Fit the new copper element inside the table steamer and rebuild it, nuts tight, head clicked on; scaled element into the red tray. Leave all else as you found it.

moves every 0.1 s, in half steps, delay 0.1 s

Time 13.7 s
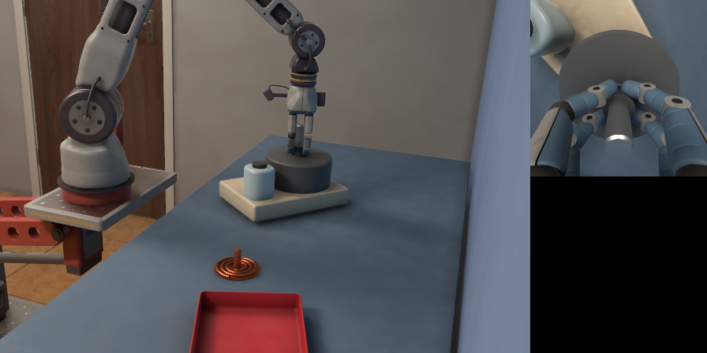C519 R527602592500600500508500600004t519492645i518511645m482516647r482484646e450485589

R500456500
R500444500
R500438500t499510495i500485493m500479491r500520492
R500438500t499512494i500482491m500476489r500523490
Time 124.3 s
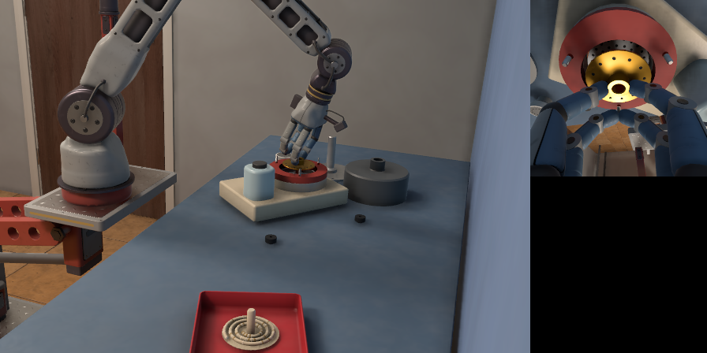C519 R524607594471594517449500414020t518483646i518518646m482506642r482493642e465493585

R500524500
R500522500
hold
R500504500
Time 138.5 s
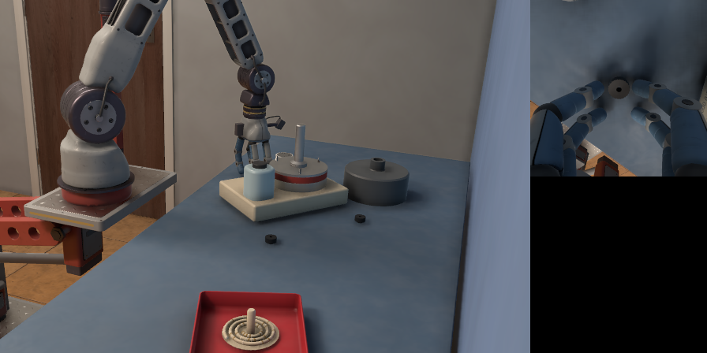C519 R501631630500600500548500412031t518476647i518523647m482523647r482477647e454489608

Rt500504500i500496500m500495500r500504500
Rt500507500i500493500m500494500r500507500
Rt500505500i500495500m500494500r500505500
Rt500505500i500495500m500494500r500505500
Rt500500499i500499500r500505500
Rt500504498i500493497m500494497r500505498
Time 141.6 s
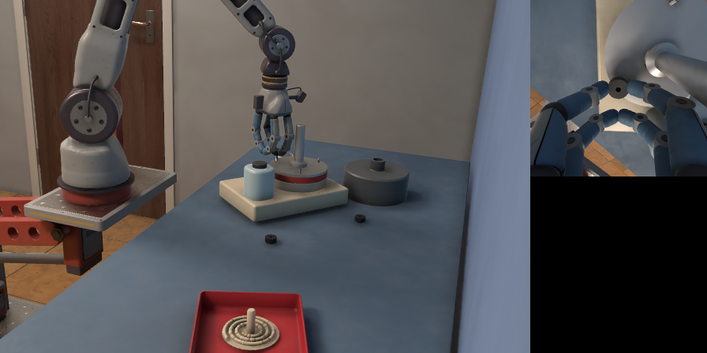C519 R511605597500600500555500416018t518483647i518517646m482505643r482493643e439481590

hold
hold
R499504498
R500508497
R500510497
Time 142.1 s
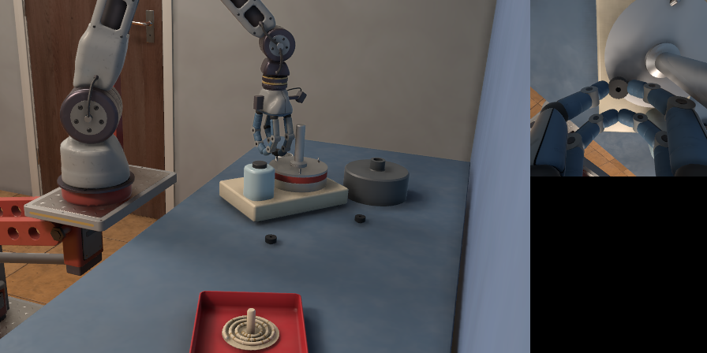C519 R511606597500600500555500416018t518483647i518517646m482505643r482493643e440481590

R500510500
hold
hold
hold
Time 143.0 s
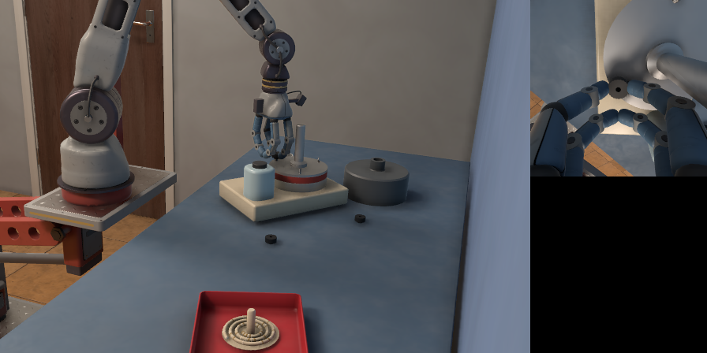C519 R511607597500600500555500416018t518483647i518517646m482505643r482493643e441482590

hold
hold
R500504500
R500508500500504500500
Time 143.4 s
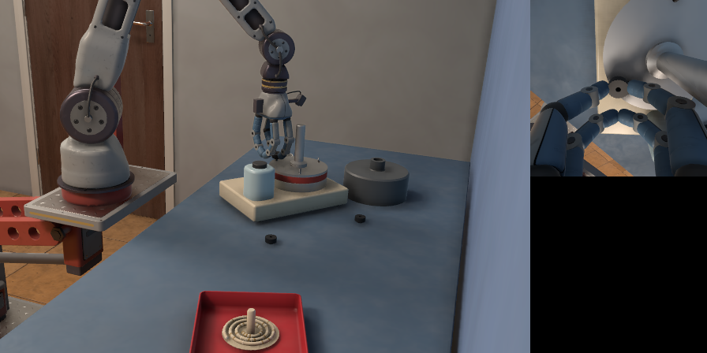C519 R511607597500600500555500416018t518483647i518517646m482505643r482493643e441482590

R498508504500524500500
R496504508500550500500
R495500512500578500500
R496500514500594500500
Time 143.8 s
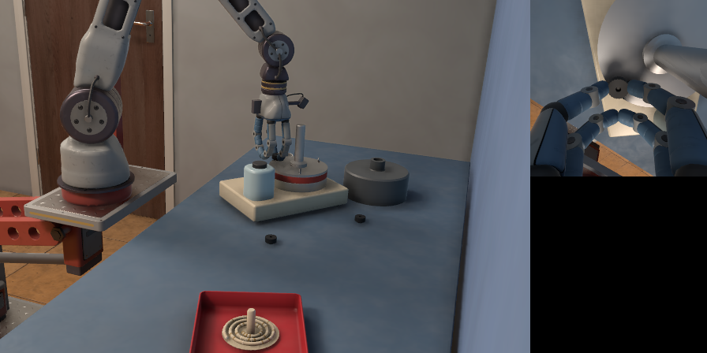C519 R511608598500600500534500406018t518483647i518517646m482505643r482493643e441482590

R496502514500590500500
R499502511500574500500
R499500508500544500500
hold
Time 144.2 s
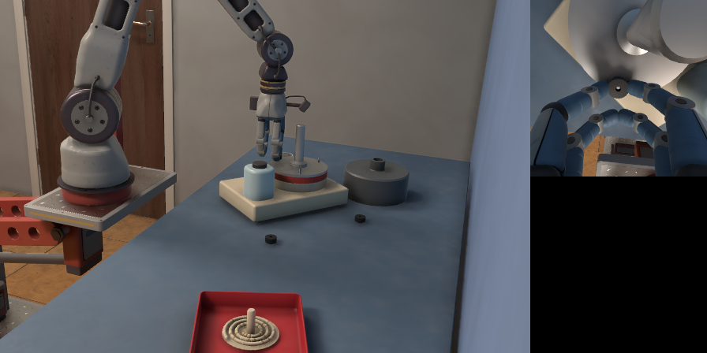C519 R511608601500600500477500403018t518483647i518517647m482505643r482493643e441482591

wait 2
Rt500506498i500491497m500497499r500503499
Rt500499500i500499500m500499500r500501500
Ri500501500m500501500r500499500
Rt500499500
Rt500499500i500500499m500501500r500499500
Rt500499500i500501500m500501500r500499500
Rt500497500i500503500m500503500r500497500
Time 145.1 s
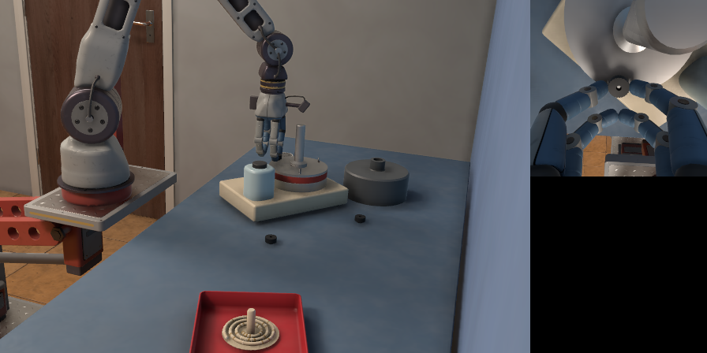C519 R510608601500600500475500403023t518481647i518520647m482507643r482491643e441482591

Rt500498500
Rt500499500i500501500m500504501r500497501
Ri500499500m500508502r500494502
R501500494m500509503r500493503
R501500489m500508502r500493502
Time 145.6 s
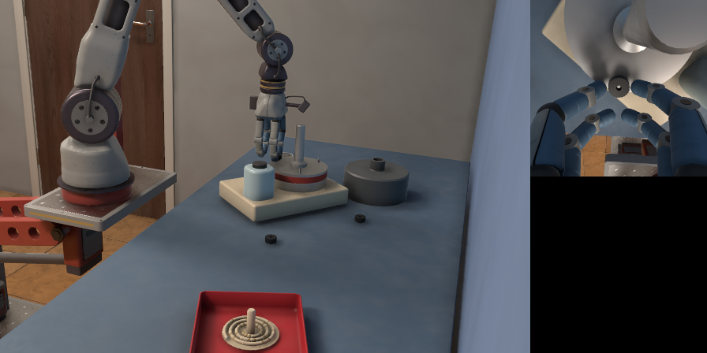C519 R510608601500600500475500403027t518479647i518522647m482512644r482487644e441482591

R509500480
R523500471
R531502490t500504499
R531502534
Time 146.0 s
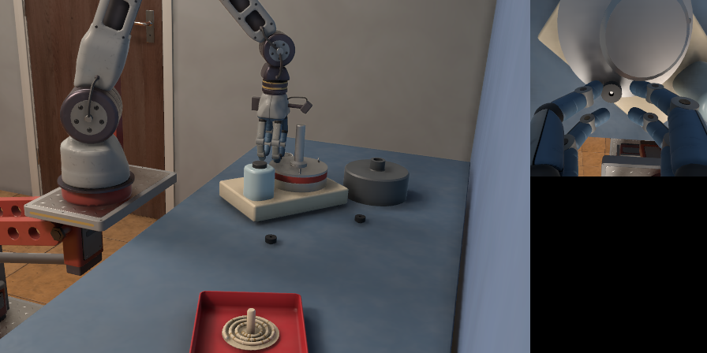C519 R512608598500600500475500403030t518475648i518521647m482519646r482481646e442482590

R509500552
R478500526
R457500507t500499500r500499500
R453502518i500497499
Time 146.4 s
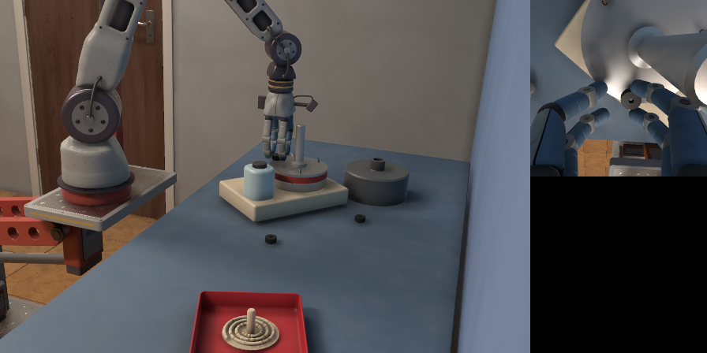C519 R515608603501600500475500403027t518480647i518523648m482520646r482480646e444483592

R461500509i500493498
R469500466i500490497
R491500448i500491498
R521502472i500498500m500500501
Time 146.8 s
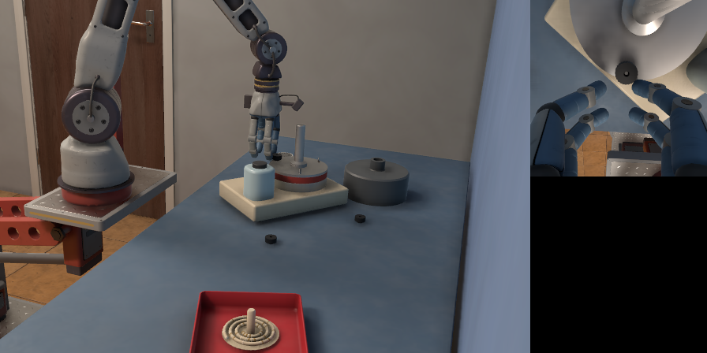C519 R506608602500600500475500403026t518479647i518521646m482520646r482480646e438481591

R543500493t500501500i500501501
R547500482
R539500491t501506499
R531502534t501507498
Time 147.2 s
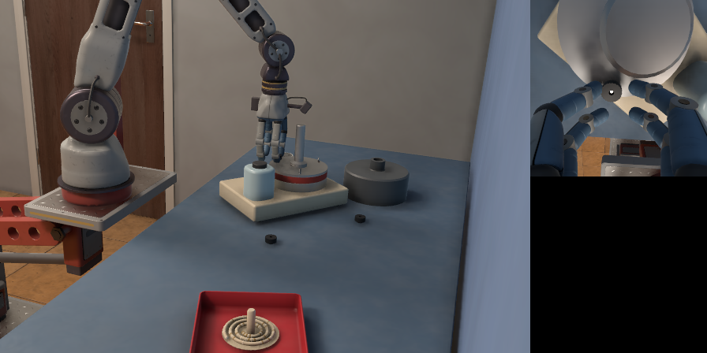C519 R512608598500600500475500403029t518475648i518520647m482520647r482480646e442482590

R509502552
R479500528t500499500
R458498506
R450500518
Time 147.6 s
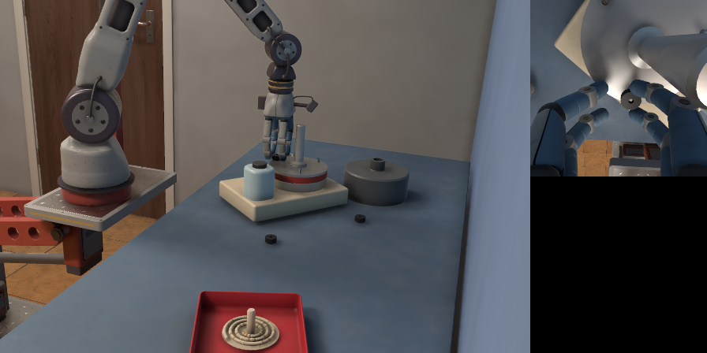C519 R515608603501600500475500403025t519481646i518523647m482520647r482480646e444483592

R458502509i500493498
R471502467i500490497
R492500449i500493498
R522500474i500499500
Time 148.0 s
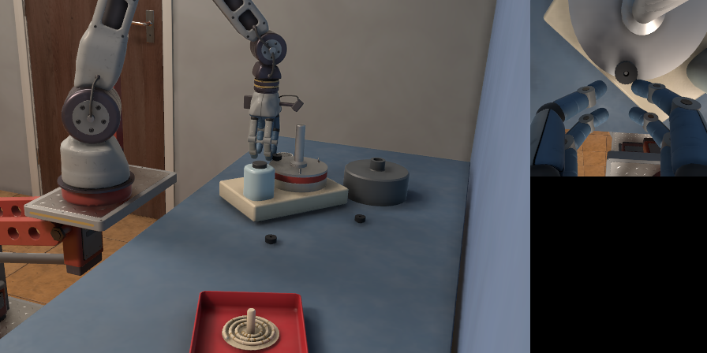C519 R506609602500600500475500403025t519480646i518521646m482520647r482480646e438481591

R542500491
R549500481t501504499
R538500492
R531502534t500507498i500501500
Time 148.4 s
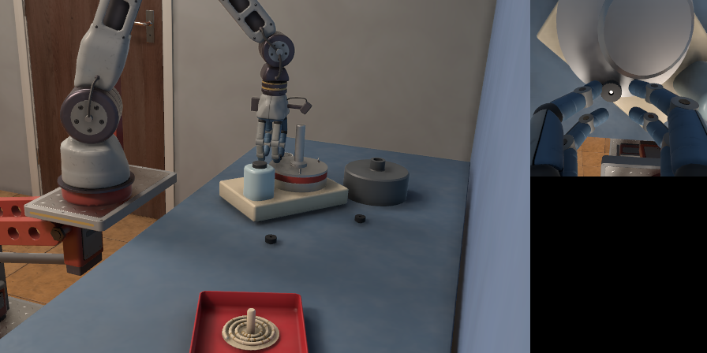C519 R512608598500600500475500403029t518475648i518520646m482520647r482480646e443482590

R509500552t500503499
R479500528t499500500
R463500496m500500499
R470502486
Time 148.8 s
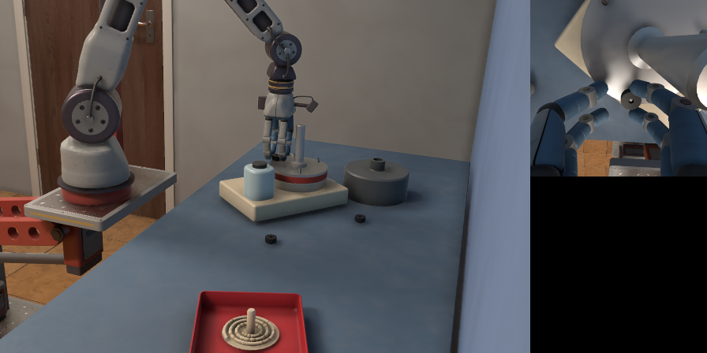C519 R515609603501600500475500403026t518481646i518523647m482520647r482480646e444483592

R485502489t500499500i500494499
hold
Ri500498500
hold
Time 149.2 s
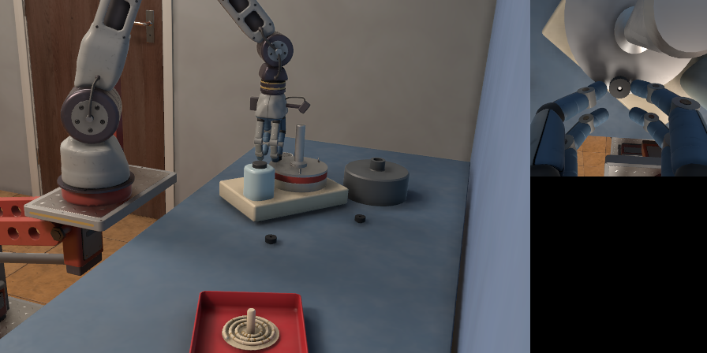C519 R511609601500600500475500403025t518480646i518521647m482520646r482480646e442482591

hold
R500500490
R500500482
R514500473
R528500474t501503500
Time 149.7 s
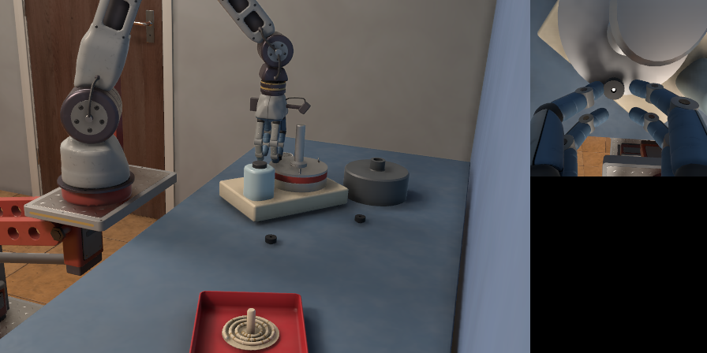C519 R511609599500600500475500403028t518476647i518520647m482520646r482480646e442482591

R532500510
R522500549t501506499
R496500545t500502500
R466502512t499500500
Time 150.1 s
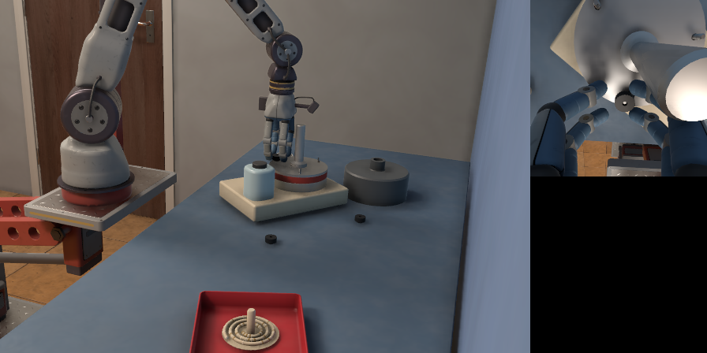C519 R516609603500600500475500403023t519481647i518520647m482520646r482480646e445483592

R454500510
R454500522t500499500
R469500507i500492498
R485500479i500490498
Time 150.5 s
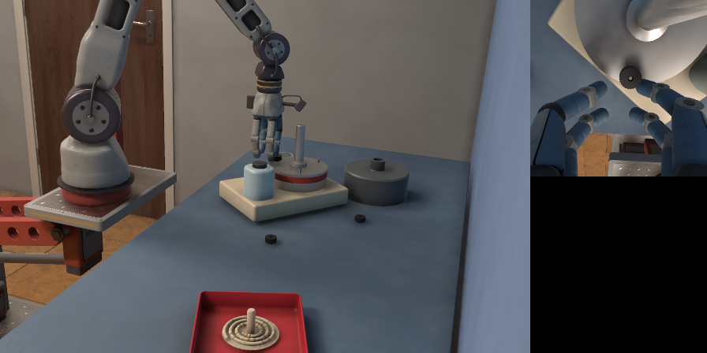C519 R508609605500600500475500403030t518480647i518526648m482520646r482480646e440482592

R510502471
R526502481500496500500i500499500
R522502489500476500500i500501500
R510498490500452500500i500502500
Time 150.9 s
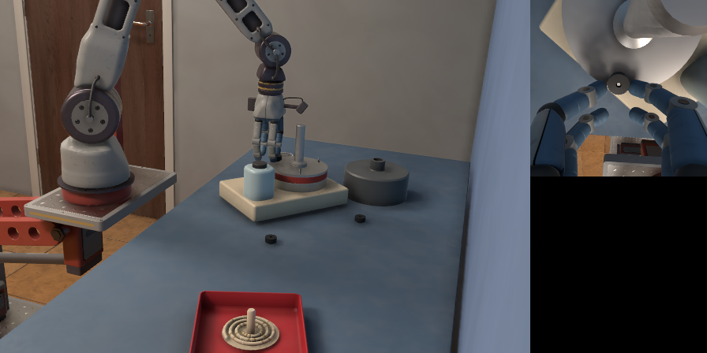C519 R510609601500600500477500403024t519480647i518519646m482520646r482480646e441482591

R503500487500422500500i500501500
R501500486500404500500
R501500486500410500500
R504500489500428500500
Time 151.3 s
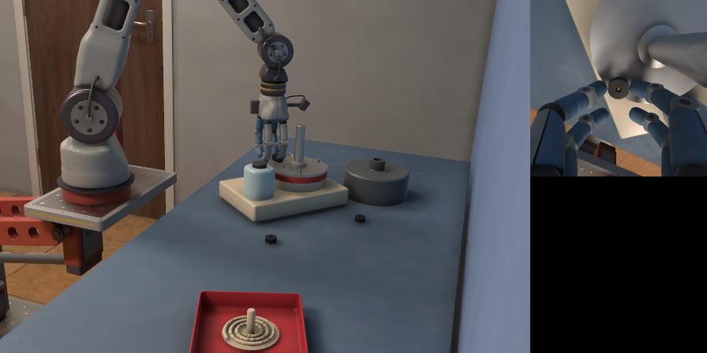C519 R511609598500600500532500405025t519480647i518520646m482520646r482480646e442482590

R503500495500458500500
hold
R500500500
R500500500500500500500
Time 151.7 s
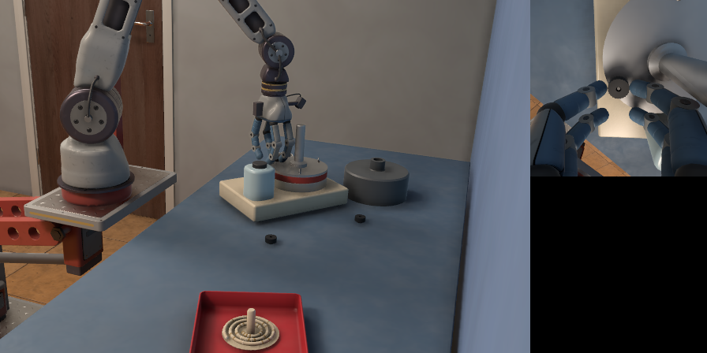C519 R511609597500600500555500416025t519480647i518520646m482520646r482480646e442482590

hold
Rt500502500i500499500m500499500r500501500
Rt500505500i500495500m500496500r500504500
Rt500505500
R500500500500502500500t500501500i500498500m500496500r500504500
R500500500500504500500t500500499i500500499m500496500r500505500
R498502501500508500500m500496500
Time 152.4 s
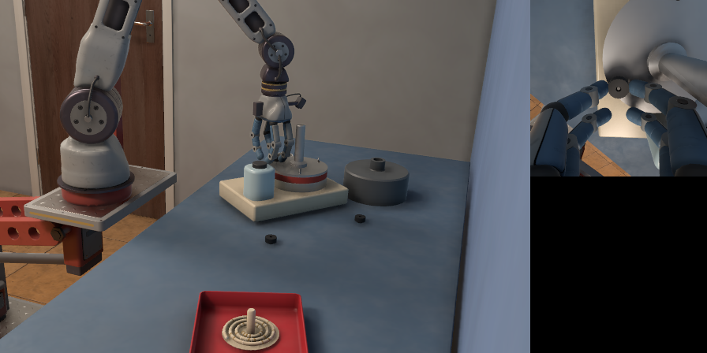C519 R511609597500600500554500416021t519482647i518519647m482516646r482484646e442482590

R498502501500514500500t500504499i500496499m500498499r500502499
R498500504500530500500t500508498i500489497m500493497r500507497
R498500507500546500500t500512496i500483494m500488494r500512494
R498500510500566500500t500513495i500482494m500488495r500512495
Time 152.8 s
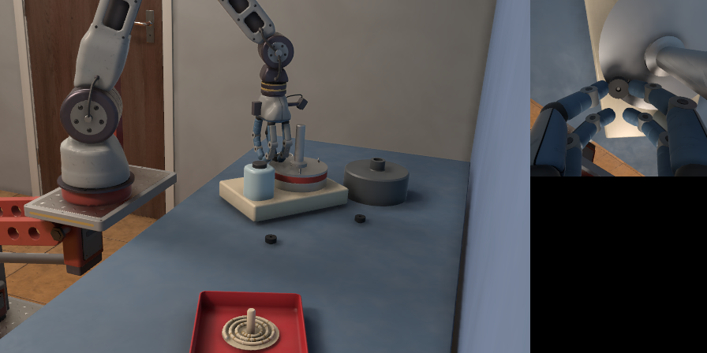C519 R511609598500600500541500409019t518483647i518518646m482510644r482490645e442482590

R497500513500584500500t500513495
R500500516500592500500
R503500516498594501500
R506500513498594501500i500482493
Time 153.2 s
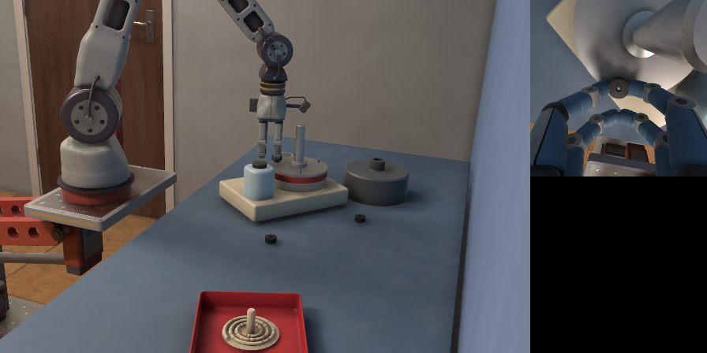C519 R510609601500600500484500401018t518484647i518518647m482506643r482494643e442482591

R507500512500594500500
R509500511500594500500
R510500510500592500500
R511500507500580500500
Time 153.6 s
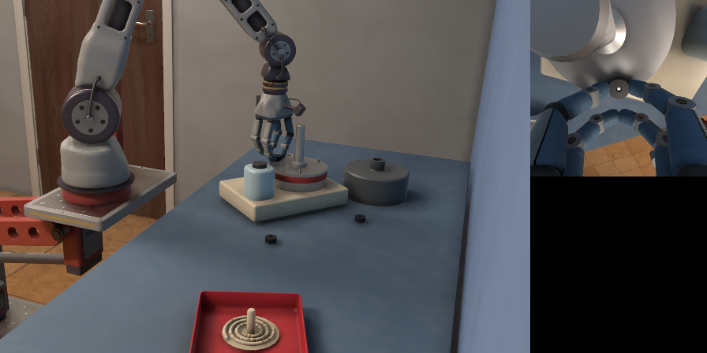C519 R512609603500600500427500432018t518484647i518518647m482506643r482494643e443482592

R509500505500564500500
R505500503500536500500
R501500502499514498500
R500500500
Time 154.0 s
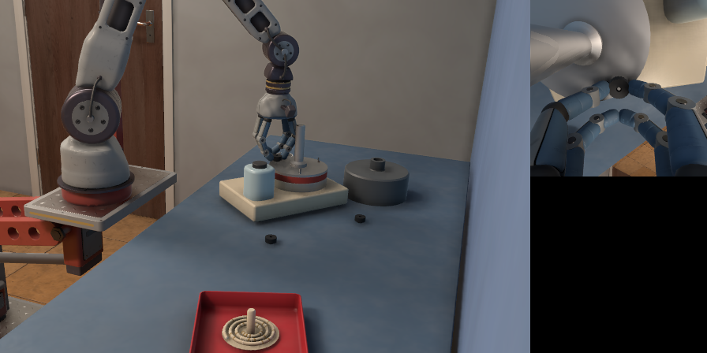C519 R513609604500600500407500463018t518484647i518518647m482506643r482494643e444483592

R500500500500500500500
Rt500509497i500486495m500495498r500505498
Rt500503499i500495498m500498499r500502499
R500500500500494500500t500499500i500501500m500501500r500499500
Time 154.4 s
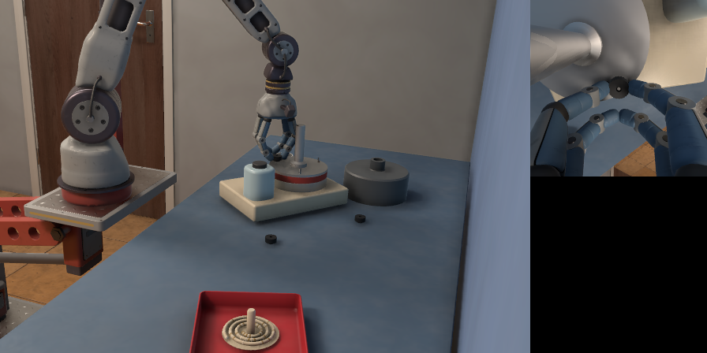C519 R513609604500600500407500464018t518484647i518518647m482506643r482494643e444483592

R496500498500476500500
R495500497500456500500t500499500m500501500r500499500
R492500494500432500500i500501500m500501500r500499500
R490500490500414500500t500497500i500503500m500503500r500497500
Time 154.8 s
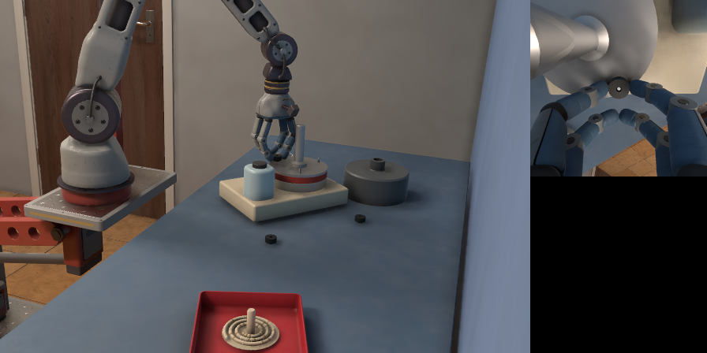C519 R513609603500600500416500445022t518482647i518520647m482508643r482492643e444483592

R488500489500404500500i500503500m500503500r500497500
R490500488501402502500i500502500m500504501r500496501
R494500487501402502500i500499500m500507502r500492502
R497500484502402499500m500508503r500492503
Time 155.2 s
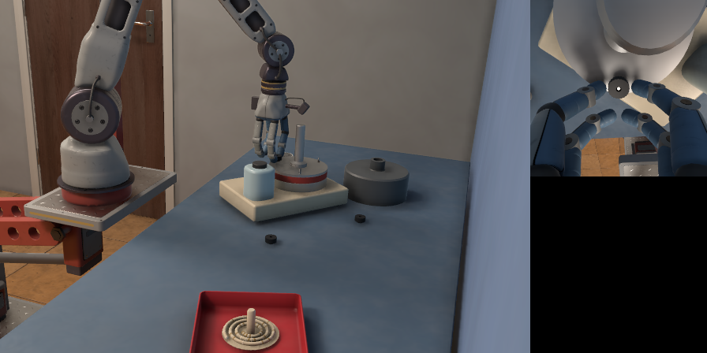C519 R511609601500600500469500405028t518479647i518523647m482511643r482489644e442482592

R500500484502402499500m500507502r500493502
R501500486500406500500m500505502r500495502
R503500487500418500500m500503501r500497501
R502500490500436500500
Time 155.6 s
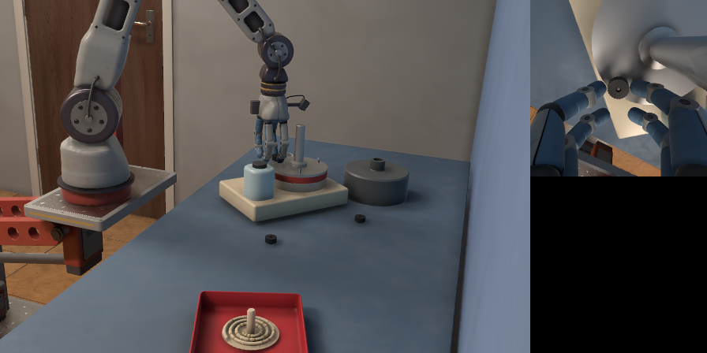C519 R511609598500600500534500406026t518479647i518521647m482519646r482480646e442482590

R503500495500462500500m500501500
hold
R500500500
hold
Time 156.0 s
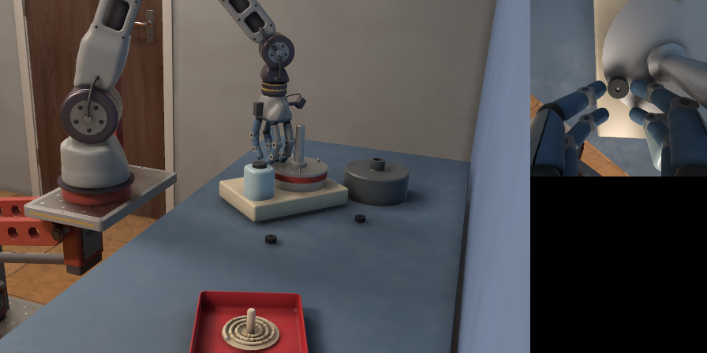C519 R511609597500600500555500416026t518479647i518521647m482520647r482480647e442482590

Rt500503500i500497500m500498500r500502500
Rt500506500i500494500m500495500r500505500
Rr500505500
R498502501500502500500t500501499i500499499m500495500r500505500
R498502501500504500500t500500499m500495500r500505500
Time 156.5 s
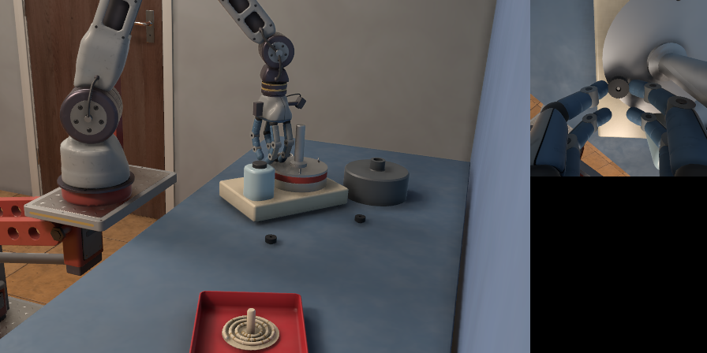C519 R511609597500600500555500416021t518482648i518519648m482516647r482484647e442482590

R498502501500508500500t500506498i500491497m500495498r500505498
R498500501500516500500t500511497i500484495m500490496r500510495
R498500504500532500500t500514495i500480492m500487493r500514493
R498500507500550500500i500481493m500490495r500511495
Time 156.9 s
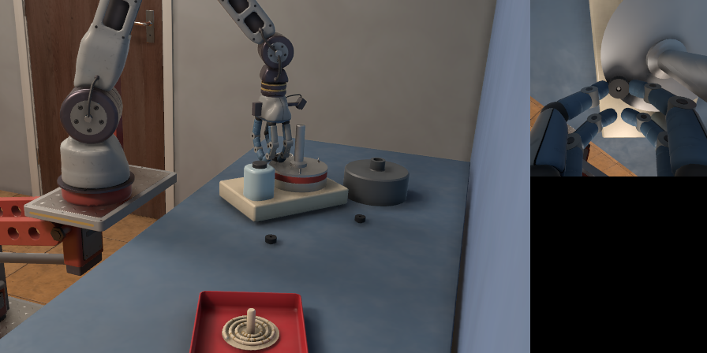C519 R511609598500600500547500412019t518483647i518518647m482508644r482492644e442482590

R497500513500574500500r500507497
R499500514498592501500
R501500517498602501500
R503500516500604500500
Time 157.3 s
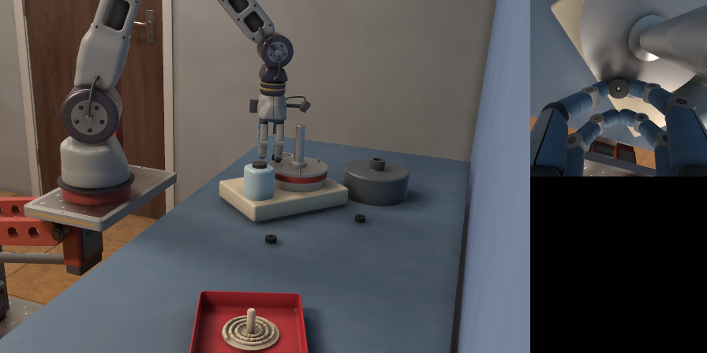C519 R510609600500600500495500400018t518484647i518517647m482506643r482494643e442482591

R507500515500606500500
R509500514500602500500
R509500511500588500500
R508500506500570500500
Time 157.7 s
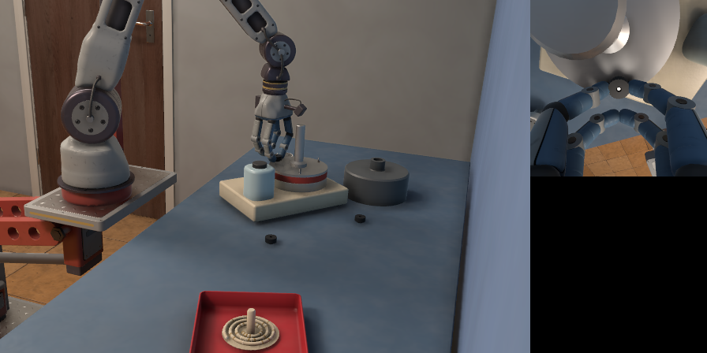C519 R512609603500600500431500428018t518484647i518518647m482506643r482494643e443482592

R505500503500542500500
hold
hold
hold
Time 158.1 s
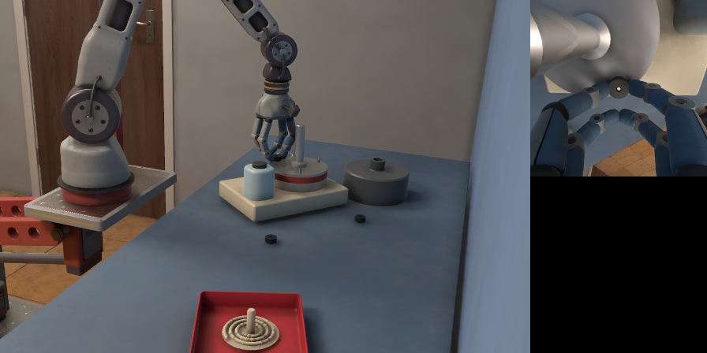C519 R513609604500600500415500447018t517484647i518518647m482506643r482494643e444483592

R501500502500510500500
R503500503500520500500
R504500502500526500500
R504500502500526500500
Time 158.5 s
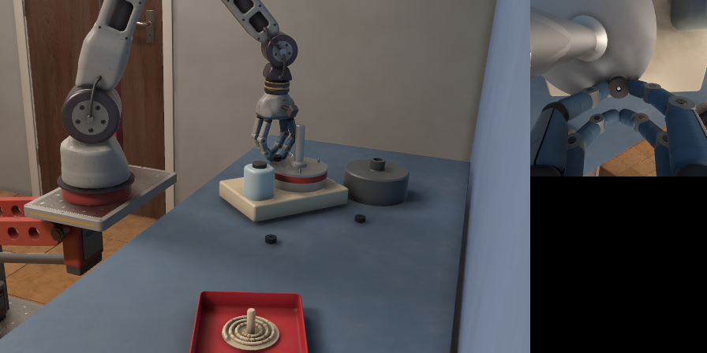C519 R513609604500600500411500454018t517484647i518518647m482506643r482494643e444483592

R503500500500518500500
hold
Ri499481493
Ri499481493
Rt501509497i499486495m500495498r500504498
Rt500503499i500495498m500498499r500502499
R500500500500500500500t500499500i500501500m500501500r500499500
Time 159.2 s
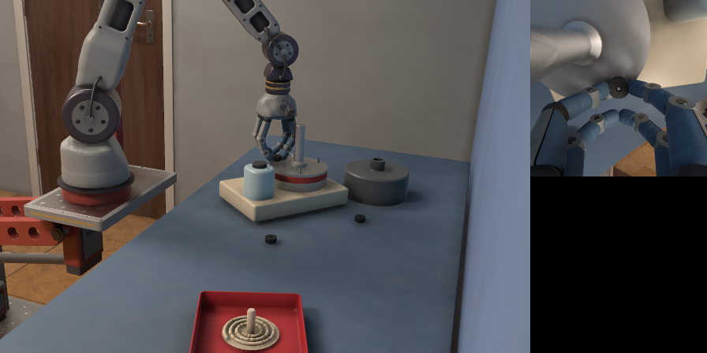C519 R513609604500600500407500463018t517484647i518518647m482506643r482494643e444483592

hold
Rt500499500m500501500r500499500
R500498500500500500500i500501500m500501500r500499500
R500496500t500497500i500503500m500503500r500497500
